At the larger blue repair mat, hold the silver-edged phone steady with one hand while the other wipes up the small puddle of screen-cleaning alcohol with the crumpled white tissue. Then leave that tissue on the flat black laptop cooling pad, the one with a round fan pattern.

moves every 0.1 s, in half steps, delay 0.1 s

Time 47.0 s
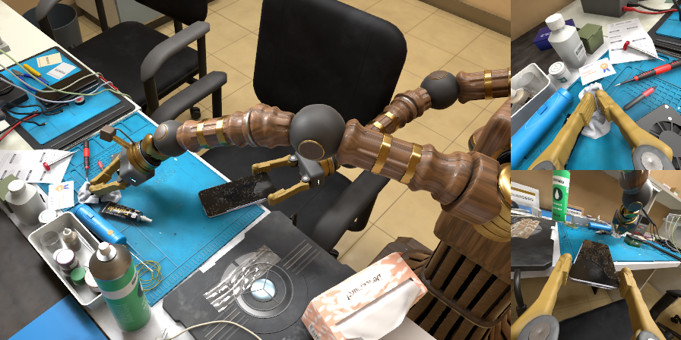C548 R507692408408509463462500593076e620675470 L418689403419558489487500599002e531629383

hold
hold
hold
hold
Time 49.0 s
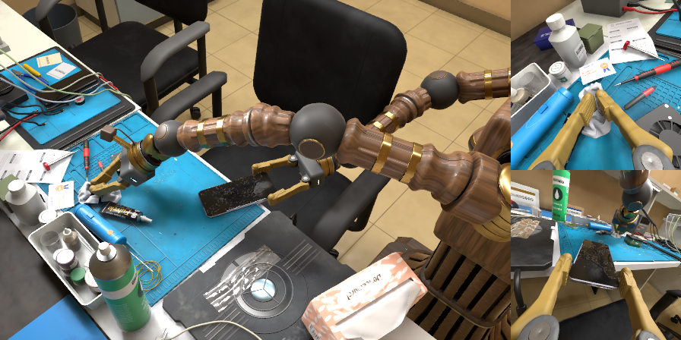C548 R507692408408509463462500593076e620675470 L418689403419558489487500599002e532628383

hold
hold
L514492499
L518478499500500500500
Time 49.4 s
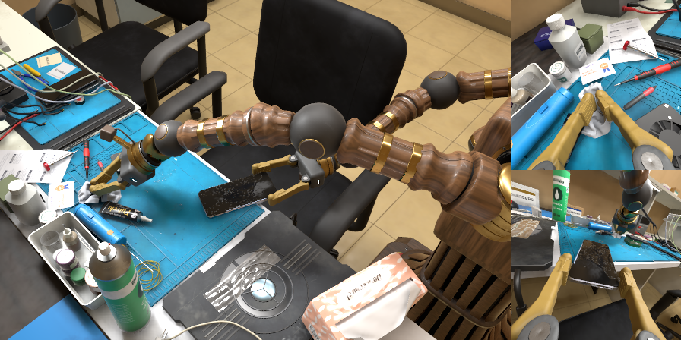C548 R507692408408509463462500593076e620675470 L418689403419558489487500599002e532628383

L524458498502498496500
L536436498501494490500
L550422499503490484500
L570436504505482478500e514464507
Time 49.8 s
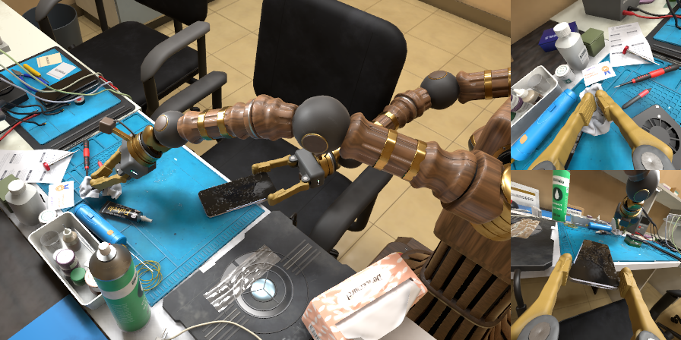C548 R507692408408509463462500593076e620675470 L421681403422561487484500599002e533621381

L591464508506476474500
L601500514508472471500
L599526514506470474500
L583548511507476480500
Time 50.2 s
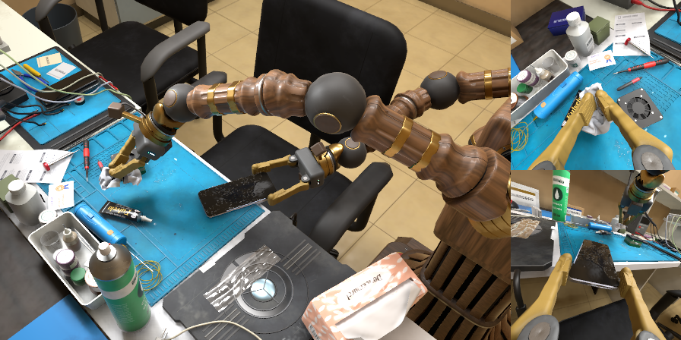C548 R507692408408509463462500593076e620675470 L434678405434572480471499596002e537611382

L563562508503482484500
L538566502
L524562502502494494500
L525542508502498496500
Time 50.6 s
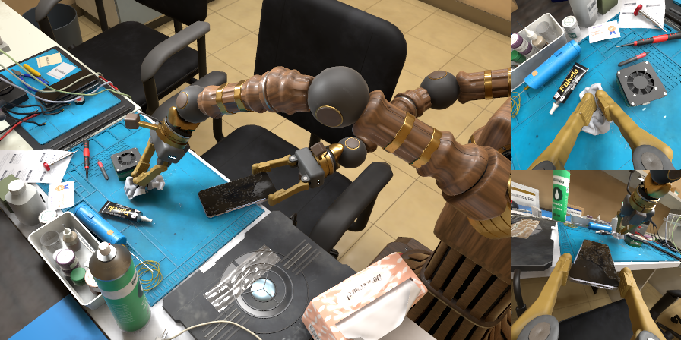C548 R507692408408509463462500593076e620675470 L441689406441577477463500593002e537612384

L533522520504500496500
L546506533504500494500
L555500543503500490500
L561498546503500490500
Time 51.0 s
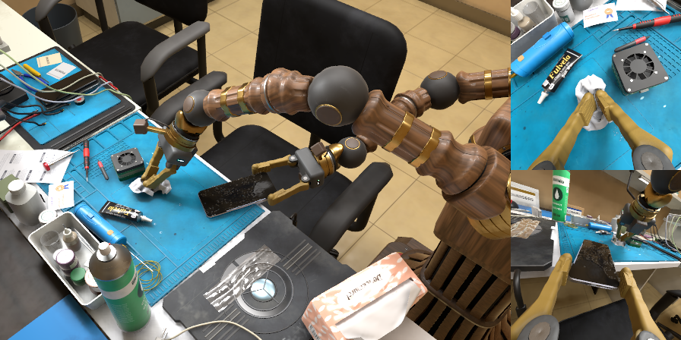C548 R507692408408509463462500593076e620675470 L447692410444580478463499593002e539611386

L563500548505500488500e510514535
L565500546505500490500e510512535
L565498546505500488500
L563500542503500490500
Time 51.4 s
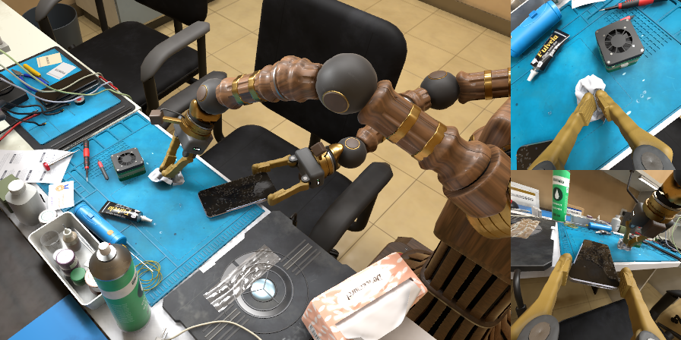C548 R507692408408509463462500593076e620675470 L456692418449584480463499593002e542608389

L558494536503500490500
L550476525
L541454511
L538434492
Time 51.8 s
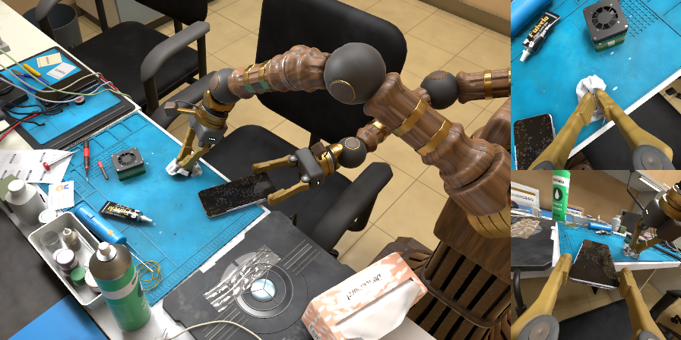C548 R507692408408509463462500593076e620675470 L464689423453586481463500593002e545603390

L534424474502498500500
L529436446500494500500
L521458425500490498500
L517482415500490498500
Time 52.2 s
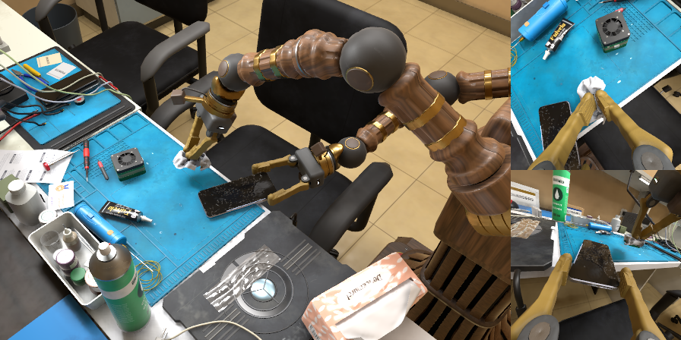C548 R507692408408509463462500593076e620675470 L469679417453586481461499592002e549594384

L515496417500490498500
L518506431
L523512444500496500500
L525516456e497508508
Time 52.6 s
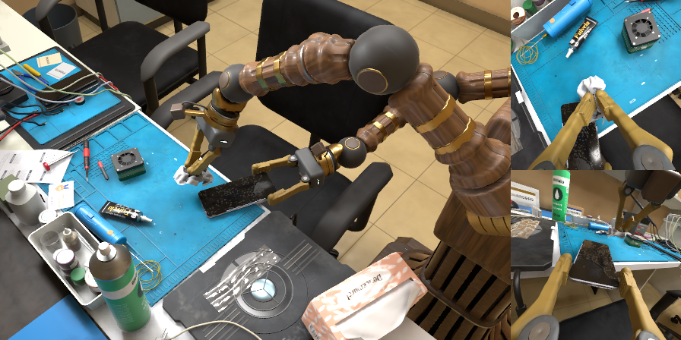C548 R507692408408509463462500593076e620675470 L471680406455587479457499590002e550590377

L524514468e495510514
L519510481
hold
hold
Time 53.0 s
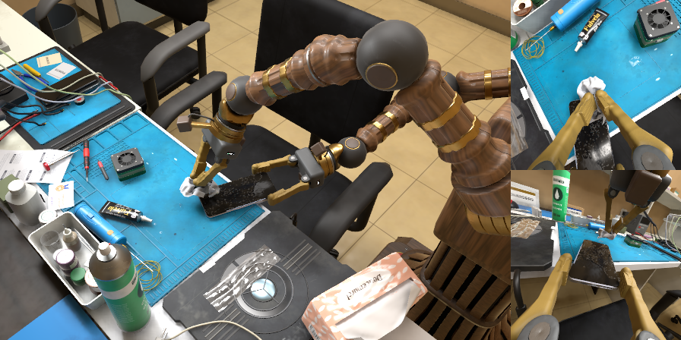C548 R507692408408509463462500593076e620675470 L473682402455587479457499590002e552588377

hold
hold
hold
hold
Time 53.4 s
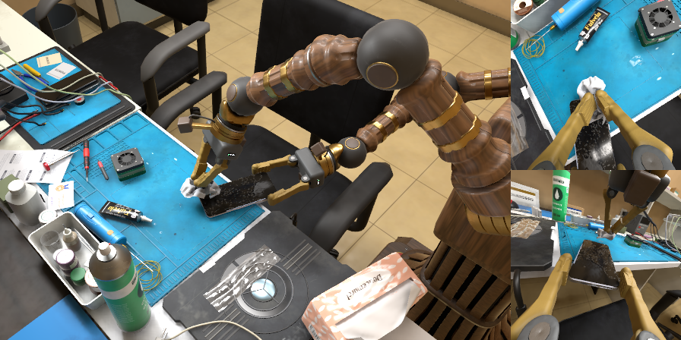C548 R507692408408509463462500593076e620675470 L474682402455587479457499590002e552588377

hold
hold
hold
hold
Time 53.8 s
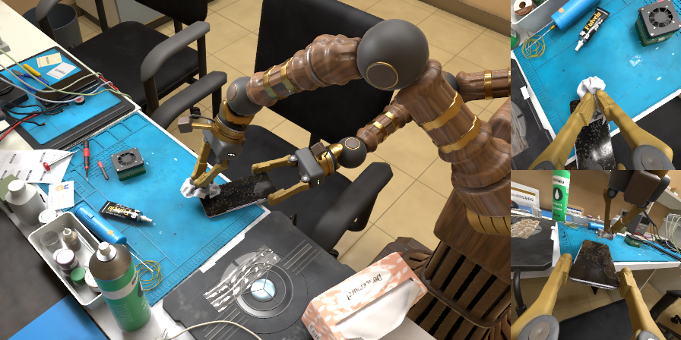C548 R507692408408509463462500593076e620675470 L474682402455587479456499590002e552588377

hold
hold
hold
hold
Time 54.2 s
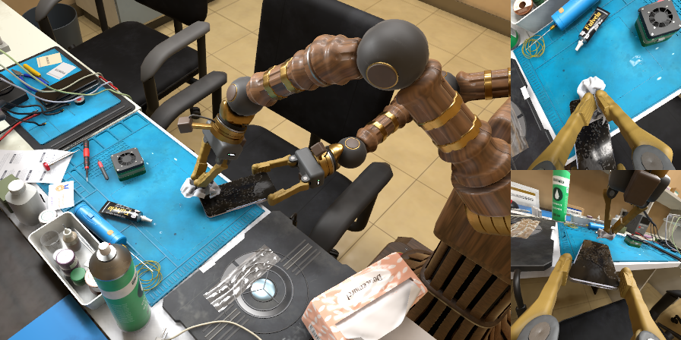C548 R507692408408509463462500593076e620675470 L474682402455587479456499590002e552588377

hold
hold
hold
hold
